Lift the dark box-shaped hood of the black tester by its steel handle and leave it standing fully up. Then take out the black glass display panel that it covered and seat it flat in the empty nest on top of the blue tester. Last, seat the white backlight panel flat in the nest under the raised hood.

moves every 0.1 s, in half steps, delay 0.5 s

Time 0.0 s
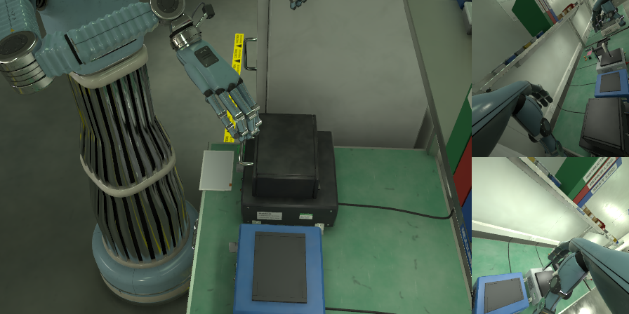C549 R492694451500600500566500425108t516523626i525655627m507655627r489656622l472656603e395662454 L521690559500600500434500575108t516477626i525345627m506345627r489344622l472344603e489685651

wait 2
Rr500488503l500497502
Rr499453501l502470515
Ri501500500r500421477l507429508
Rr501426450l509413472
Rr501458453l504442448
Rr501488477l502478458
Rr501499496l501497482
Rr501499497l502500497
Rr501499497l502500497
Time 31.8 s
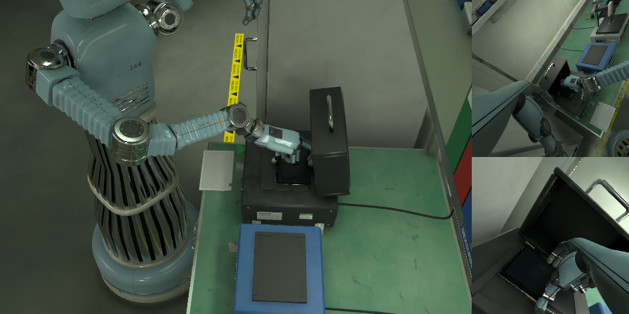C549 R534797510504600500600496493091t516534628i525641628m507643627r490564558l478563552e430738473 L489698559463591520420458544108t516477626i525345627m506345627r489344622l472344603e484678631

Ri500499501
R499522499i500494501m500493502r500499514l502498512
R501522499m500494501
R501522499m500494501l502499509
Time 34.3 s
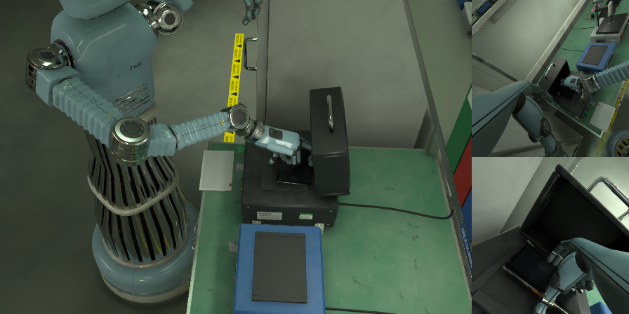C549 R533798510503600500600496494097t516531627i526643625m507645624r491562566l479561557e431738474 L489698559463591520420458544108t516477626i525345627m506345627r489344622l472344603e484678631

Rt500501500m500499502
Rt500508504i500497501
Rt501513504i500492502m500497503r499501506l501500505
Rt501519501i500493501m500497502
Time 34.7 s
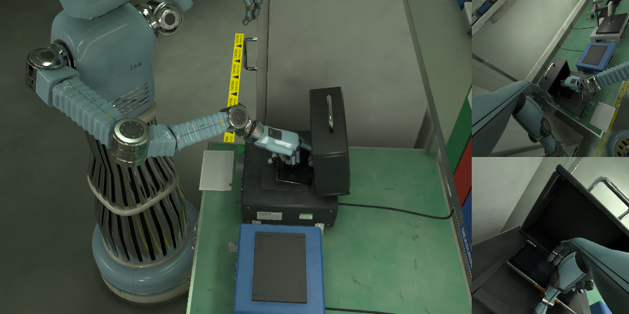C549 R533798510504600499600496494104t516525625i526645626m507647625r491562566l479561557e430738473 L489698559463591520420458544108t516477626i525345627m506345627r489344622l472344603e484678631

R500520500t501516500i500493501m500498502l501500504
Rt500509502i500498501r500500501
R497522500501500504500t500499502i500496502m500496502r500500498l501500499
Rt500501501i499494502m500494502r500500496l501500496
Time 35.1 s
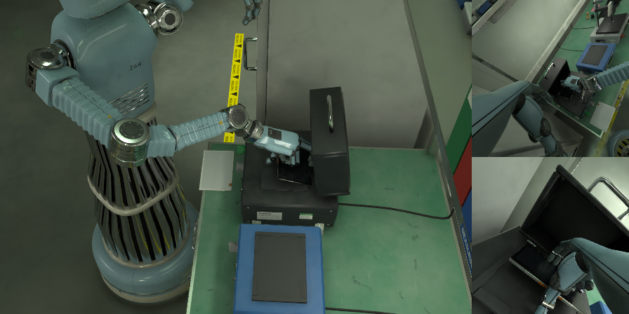C549 R533798510504600499600496494103t515526627i526645626m507647625r491562566l479561557e430738473 L489698559463591520420458544108t516477626i525345627m506345627r489344622l472344603e484678631

Rt501505500i499492502m500492502
Rt501504500i500494501m500494501r500500496l501500496
Rt501501500i500496501m500496501r500500496l501500497
Rt500502501r500500496l501500497
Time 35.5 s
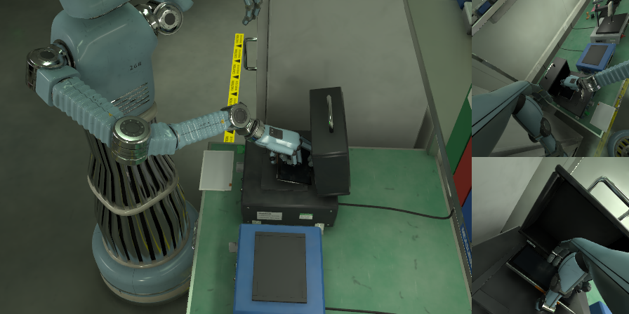C549 R533798510502600500600498493088t516539629i526643626m507645626r490563571l479561562e431737474 L489698559463591520420458544108t516477626i525345627m506345627r489344622l472344603e484678631

Rt500504502i500494502m500494502l500500497
R496522498t500504500m500495502r499501498
hold
R496522498t500504499m500495502
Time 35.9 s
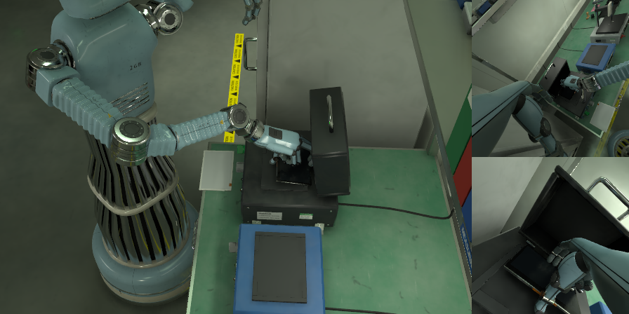C549 R533798510504600500600496494093t516534628i526643627m507645626r491563566l479561558e430738474 L489698559463591520420458544108t516477626i525345627m506345627r489344622l472344603e484678631

R496516498500500506500
R497508500500500503500t501507501i499493502m499493502r500501499l501500499
R497498500501502501500
R496490498500502500500t500508501i500492501r500501498
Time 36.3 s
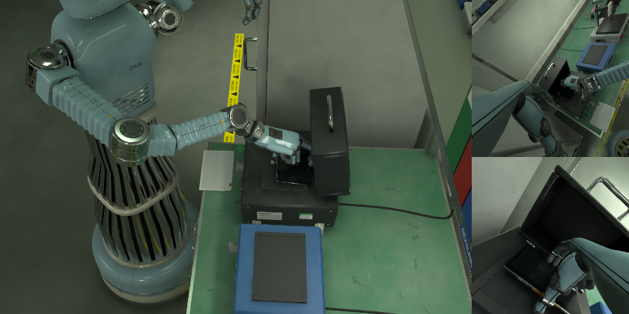C549 R534798510503600500600497494092t516535629i526642627m507644626r491563563l479561555e431738474 L489698559463591520420458544108t516477626i525345627m506345627r489344622l472344603e484678631

R492482500
R486478503t500508501i500491501m500492500r500501498l500501498
R487486501500500500500
R496492501t501509501m500491500r499501498l500501498
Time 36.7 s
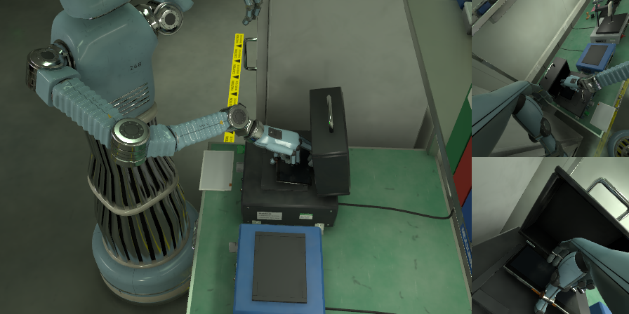C549 R533798510504600500600496494093t516534628i526642627m507645627r490563563l479561555e430738473 L489698559463591520420458544108t516477626i525345627m506345627r489344622l472344603e484678631

Re503488500
R500498500
Rt500506500i500495500m500495500r500500498l501500499
Rt500509500i500493500m500492500
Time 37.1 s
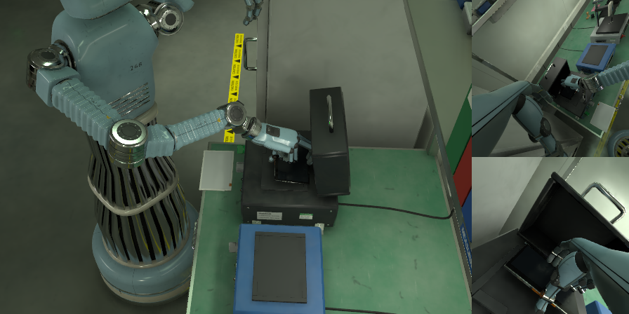C549 R531795510505600500600495493092t516534627i526642627m507644627r491564560l479562553e429737471 L489698558463591520421458544108t516477626i525345627m506345627r489344622l472344603e484678631

Rt500500499i500501499m500499500r500498513l502498511
Ri500504499m500502500r500498513l502498511
Rl501499508
Rt500492499i500508500m500507500l501500502
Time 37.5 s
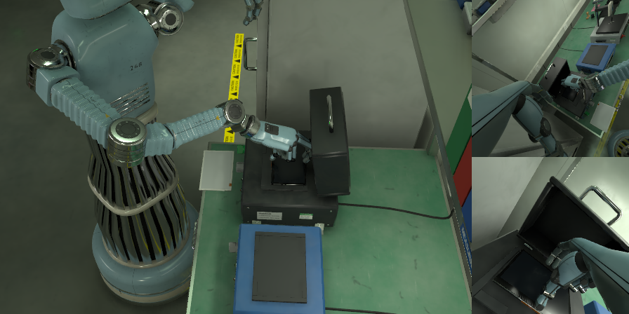C549 R531794510505600500600495493075t517543628i525634628m507636627r490565559l478563552e429735471 L489698558463591520420458544108t516477626i525345627m506345627r489344622l472344603e484678631

Rt500487501i500513500m500514500r500500501l501501501
R497500500t500487501i500512500
R497502500t500497500
R497502500t500495498
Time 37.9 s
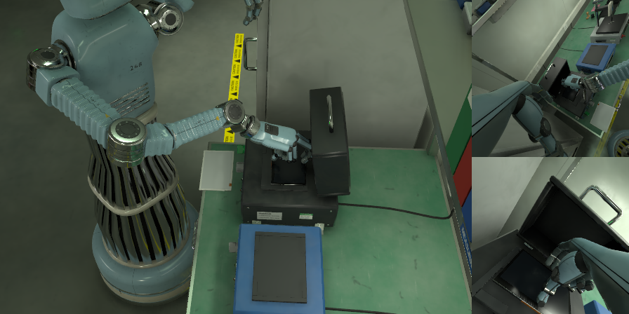C549 R531794510505600500600495493072t516545628i525633627m507634627r490563570l480560561e429735471 L489698558463591520420458544108t516477626i525345627m506345627r489344622l472344603e484678631

R497502500
R497502500
R497502500500498497500
R496502501
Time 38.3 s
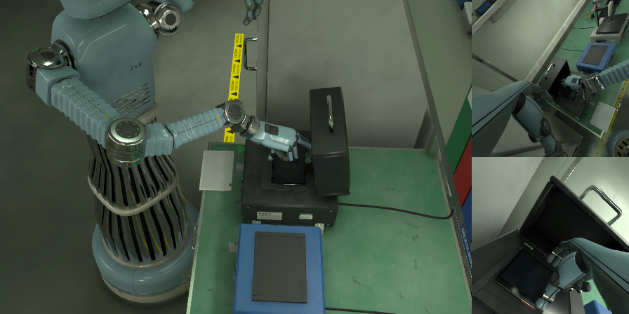C549 R531794510505600500600495493095t517534629i525646628m507646628r490563571l480561562e429735471 L489698558463591520420458544108t516477626i525345627m506345627r489344622l472344603e484678631

hold
R499500501
Rt500500499
hold
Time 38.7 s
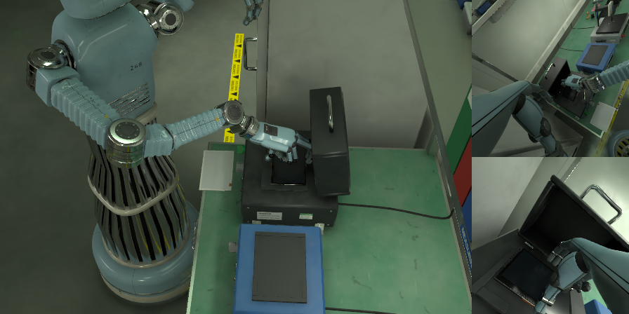C549 R530795510505600500600495493101t516530627i525647627m507648627r490563571l480561563e428736470 L489698558463591520420458544108t516477626i525345627m506345627r489344622l472344603e484678631

hold
hold
Ri500496500m500494500
hold
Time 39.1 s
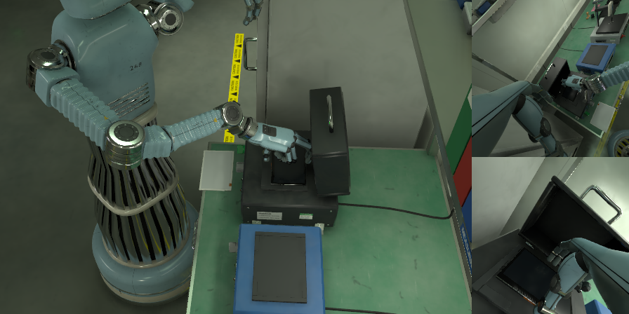C549 R530795510506600500600494494101t516530627i525647627m507648627r490563571l480561563e428737470 L489698558463591520421458544108t516477626i525345627m506345627r489344622l472344603e484678631

Rm500495500
Ri500497500m500498500
Ri500497500
Rm500499500
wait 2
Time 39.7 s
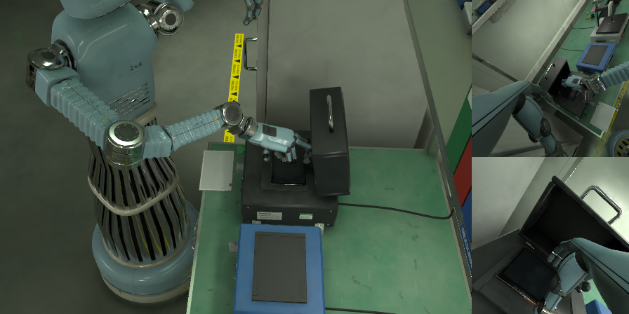C549 R530795510506600500600494494096t516530626i525644627m507643627r490563571l480561563e428737470 L489698558463591520420458544108t516477626i525345627m506345627r489344622l472344603e484678631

hold
Rt499497501i500493501m500493500
Rt499495499
Rt499494499i500494501m500493501
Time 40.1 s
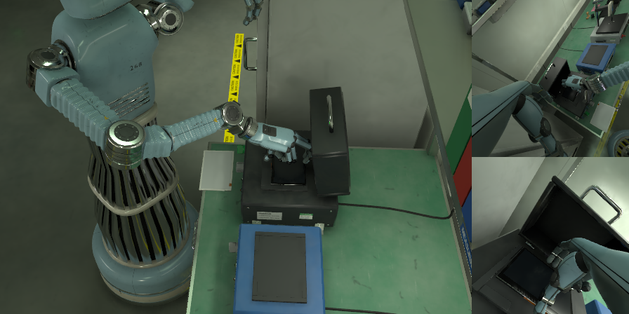C549 R530795510506600500600494494095t516530626i525641627m507641627r490563571l480561563e428737470 L489698558463591520420458544108t516477626i525345627m506345627r489344622l472344603e484678631

Rt499493498i500496500m500495500
Rt499494499
Rt499493498
Rt499492497i500498499
Rt499493497
Rt500495498
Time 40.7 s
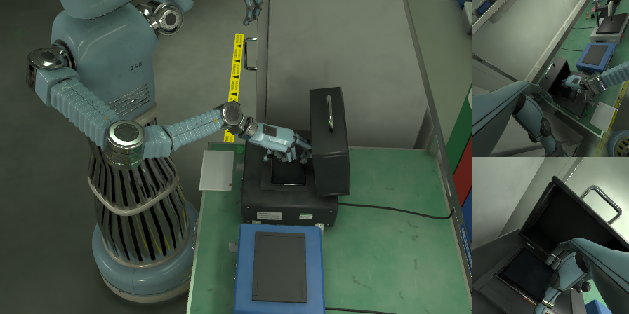C549 R530795510506600500600494494092t516525626i525634628m506633628r490563571l480561563e428737470 L489698558463591520420458544108t516477626i525345627m506345627r489344622l472344603e484678631

Rt500497499
hold
hold
Rt501505501i499507499m500507499
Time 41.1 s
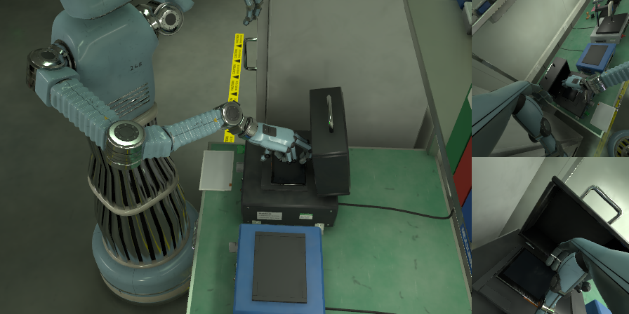C549 R530795510506600500600494494098t514516623i525631628m506631627r490563571l480561563e428737470 L489698558463591520420458544108t516477626i525345627m506345627r489344622l472344603e484678631

Rm500507500
Rt501505502m500507500
Rt500505501i500503500m500505500
Rt500505501m500503500
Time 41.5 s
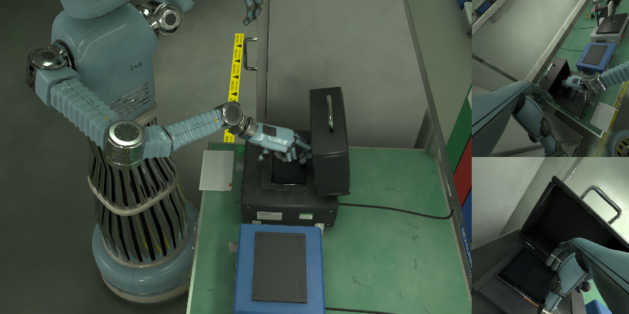C549 R530795510506600500600494494102t514512622i525630627m506631627r490563571l480561563e428737470 L489698558463591520420458544108t516477626i525345627m506345627r489344622l472344603e484678631

Rt500505501i500502501
Rt501505501i500502501
Rt501506501
Rt501506501i500501500
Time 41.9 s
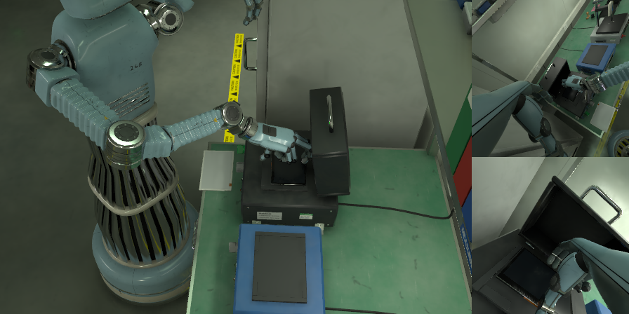C549 R530795510506600500600494494103t515517623i524637626m506638627r490563571l480561563e428737470 L489698558463591520420458544108t516477626i525345627m506345627r489344622l472344603e484678631

Rt501507502
Rt501507501
Rt501507501
R500500500t500506501
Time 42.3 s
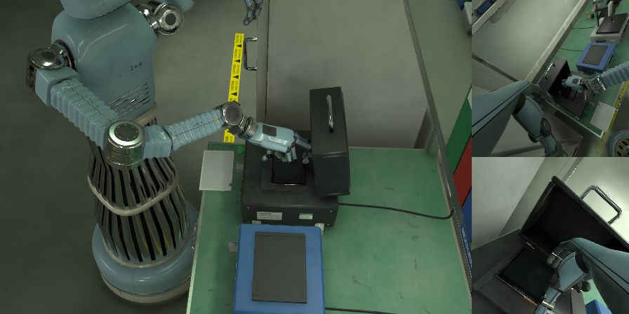C549 R530795510506600500600494494099t516525624i524640627m507641627r490563571l480561563e428737470 L489698558463591520420458544108t516477626i525345627m506345627r489344622l472344603e484678631

R503506500499500490500
R507510499498500483500t500501500
R511506497500500489500
R516504499
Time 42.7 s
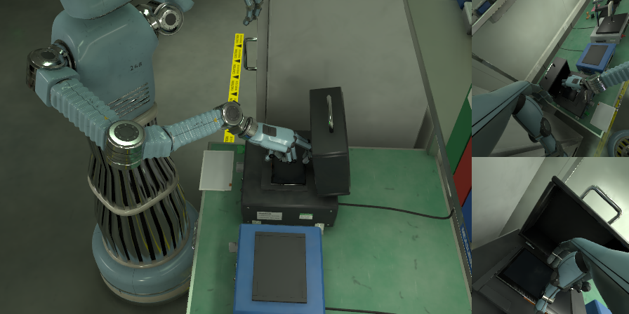C549 R530795510506600500600494494089t517534627i524640627m507641627r490563571l480561563e428737470 L489698558463591520420458544108t516477626i525345627m506345627r489344622l472344603e484678631

R518504499
R517504498
R509508497500500506500
R499510499500500511500
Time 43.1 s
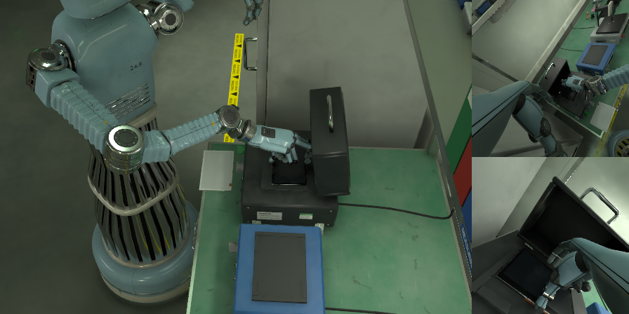C549 R532796510514599499599486494087t517537627i524640627m507641627r490563571l480561563e427741470 L489698558463591520420458544108t516477626i525345627m506345627r489344622l472344603e484678631

R492510500500500508500
R490508501
R493504498500502503500t500499500
R496504498i501500501m500499501
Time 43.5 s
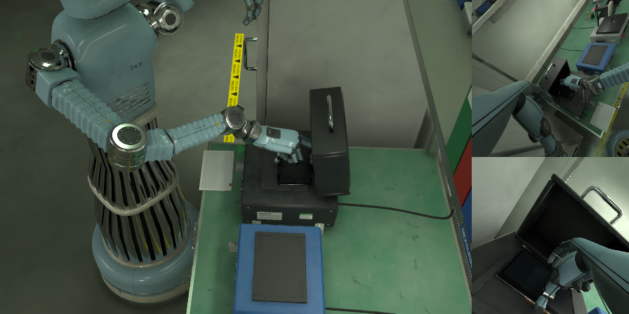C549 R535796510513599500599487494087t517537627i524640627m507641627r490563571l480561563e428741472 L489698558463591520420458544108t516477626i525345627m506345627r489344622l472344603e484678631

Rm500498501
hold
Rt500495500i501499500m500497501
hold
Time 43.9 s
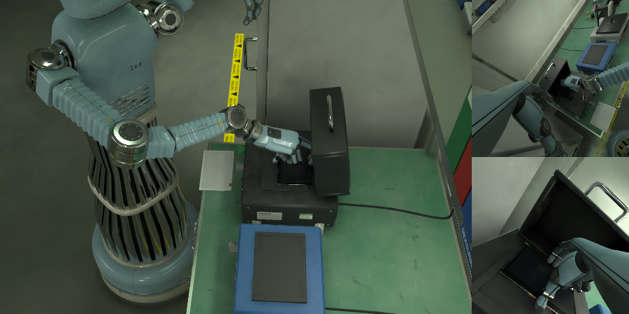C549 R534797510507600499600493494087t517537627i524641627m507641627r490563571l480561563e430739473 L489698558463591520420458544108t516477626i525345627m506345627r489344622l472344603e484678631

Rt499494499i500498499
Rt499494499i499499499
Rt499494499i499500500
Rt499494499i499501500
Rt499494498m499498500
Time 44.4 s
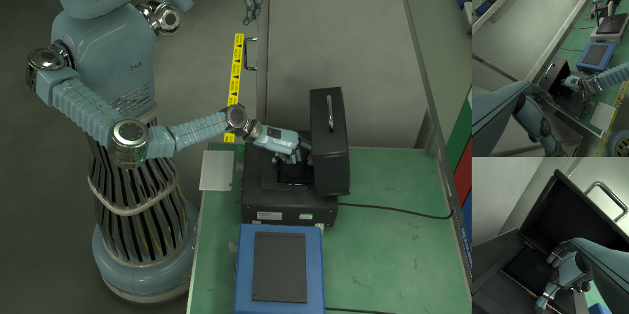C549 R534797510507600499600493493090t517534627i526641628m507641627r490563571l480561563e430739473 L489698558463591520420458544108t516477626i525345627m506345627r489344622l472344603e484678631

Rt499494498i500501500m499499500
Rt499494498
R499504499501500501500t500494498
Rt500495499m501500501
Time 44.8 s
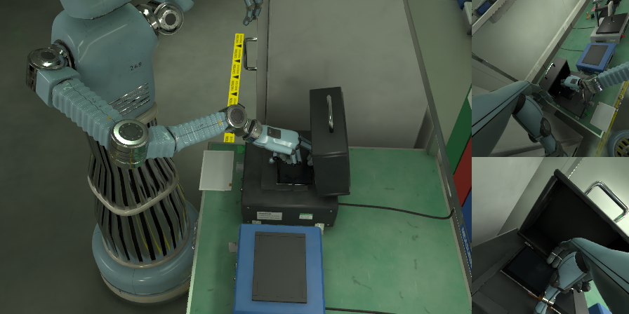C549 R534797510507600499600493493096t516527626i525640627m507641627r490563571l480561563e430739473 L489698558463591520420458544108t516477626i525345627m506345627r489344622l472344603e484678631

Rt500495498m502501501
Rt499495498
Rt499496499m502501501
R500498500m501501501
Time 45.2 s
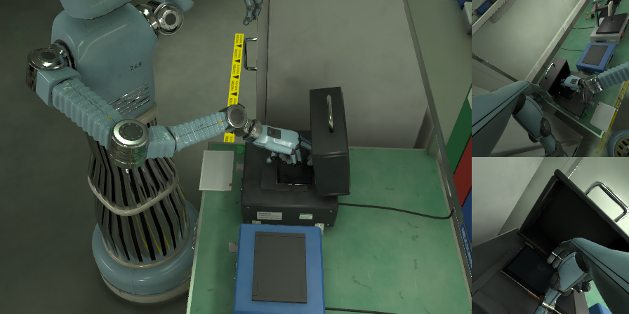C549 R534797510507600499600493493103t515521624i525641627m506640627r490563571l480561563e430739473 L489698558463591520420458544108t516477626i525345627m506345627r489344622l472344603e484678631

R503494500t500499500m500501501
R507494499t500501501m498500501
R508498500m498499500
R506504500m499499499
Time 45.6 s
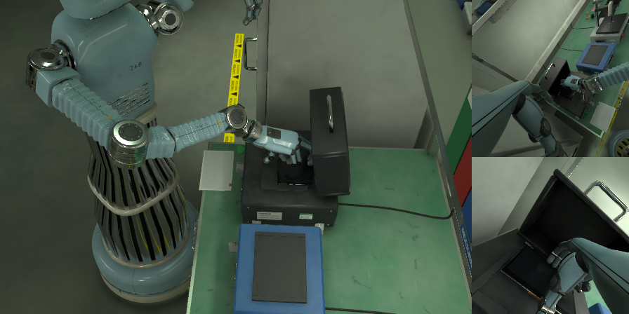C549 R534797510508600499599492493108t514514622i525641627m507641627r490563571l480561563e429739473 L489698558463591520420458544108t516477626i525345627m506345627r489344622l472344603e484678631

R501506499500500503500t500501500
R497506500t500501500
R497504500500500503500m500501499
R494504500t500499500
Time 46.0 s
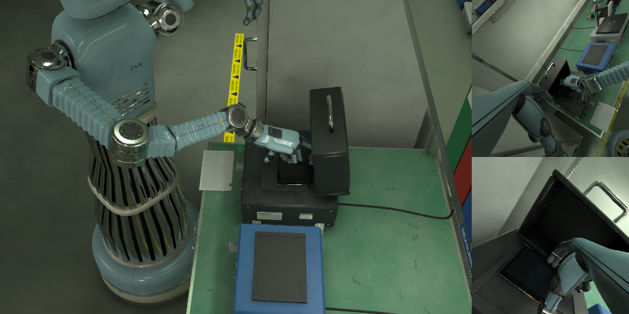C549 R535796510507600500600493493108t514514623i525641627m507642628r490563571l480561563e430738473 L489698558463591520420458544108t516477626i525345627m506345627r489344622l472344603e484678631

R493504501t500499500m501500500
R493502501i500499501m501499501e500492497
R493502501t500501500i500498501m501499502
R496502498t500501501i500497502m500497503
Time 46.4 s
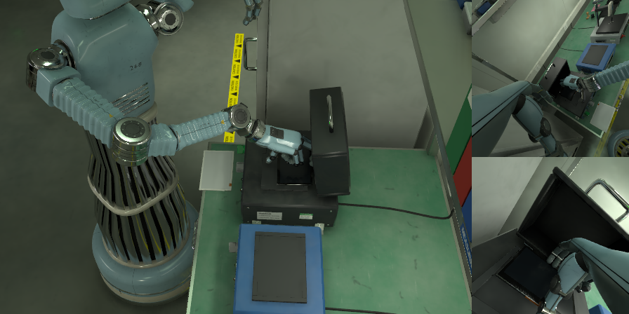C549 R535797510506600500600494493108t514515623i525641627m506641627r490563571l480561563e431738474 L489698558463591520420458544108t516477626i525345627m506345627r489344622l472344603e484678631

Ri500497501
Rm498496501
R497504500500500503500t500499499i501499499
Rt500498499i501501498m498497499
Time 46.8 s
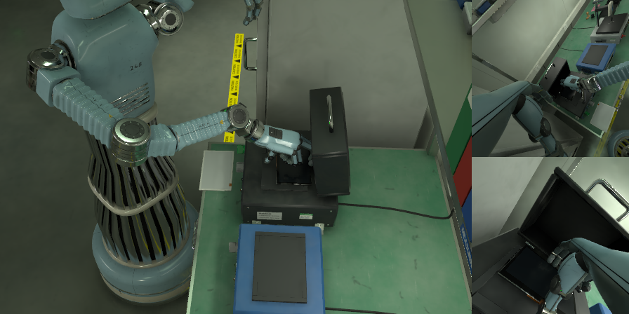C549 R534797510505600500600495493108t514515623i525641627m507642627r490563571l480561563e430737473 L489698558463591520420458544108t516477626i525345627m506345627r489344622l472344603e484678631

Ri501503498m499499499
Rt500499500i500503499m500500498
Rt500499500i499501500m501502499
Ri499496501m502497500
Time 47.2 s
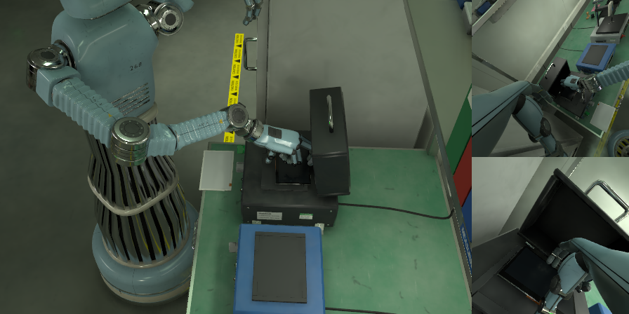C549 R534797510506600500600494494103t515520626i525639628m506640628r490563571l480561563e430737473 L489698558463591520420458544108t516477626i525345627m506345627r489344622l472344603e484678631

R499502499t500499500i499493501m502493501
Rt500499499i500493501
Rt500498499i500493501
Ri500493501
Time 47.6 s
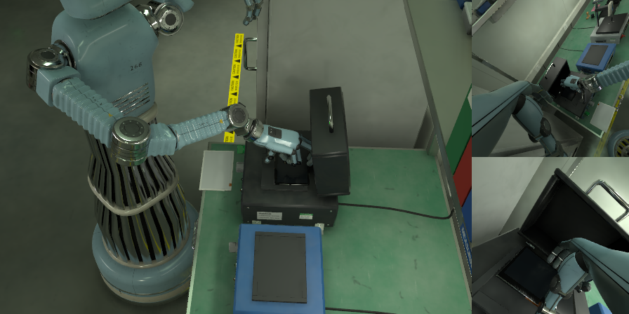C549 R533797510505600499600495494106t515518625i526641626m505639626r490563571l480561563e430737473 L489698558463591520420458544108t516477626i525345627m506345627r489344622l472344603e484678631

Rt500498499i500493500
Rt500497499i500496500m501499500
Rt500497499i500501500
Ri500505500
